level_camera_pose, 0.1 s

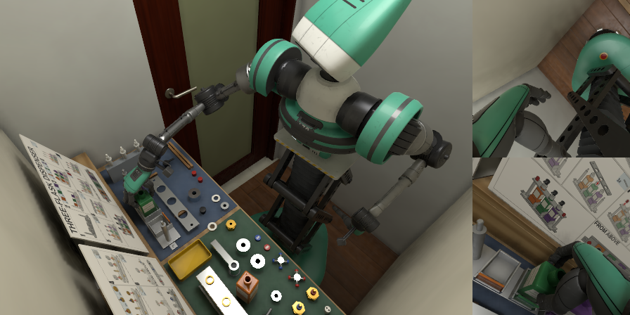R -335 883 571, -1 100 0, -76 -1 -65, 45, tips 16 13 124, 24 73 126, 6 74 125, -10 42 56, -22 42 51. L 411 1012 568, -25 56 79, -64 -71 30, 96, tips 15 12 123, 21 -106 124, 4 -106 125, -13 -107 122, -28 -104 102. Base. Camera 1846, 0 76 66, 100 0 0
R416721393499600500424499435045t500500500i500500500m500500500r500500500l500500500 L603753392475556579436429530096t500500500i500500500m500500500r500500500l500500500 B500500500

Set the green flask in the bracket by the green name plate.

R416721393499600500424499435047t500499500i500502500m500501500
